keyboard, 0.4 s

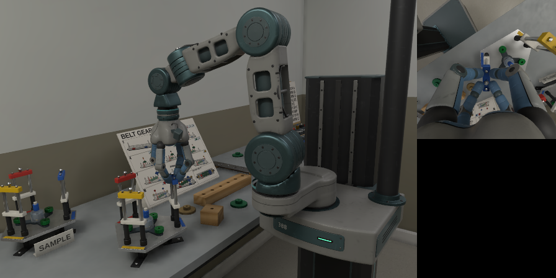R -112 290 863, 0 100 0, -91 1 42, 22, tips 0 -21 157, 20 0 157, 0 20 157, -21 0 156. Base. Camera 492, -1 22 98, 100 4 0

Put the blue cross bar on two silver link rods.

> r4 z7 thumb 0 -17 6 index 26 0 12 middle 0 26 12 ring -25 0 12
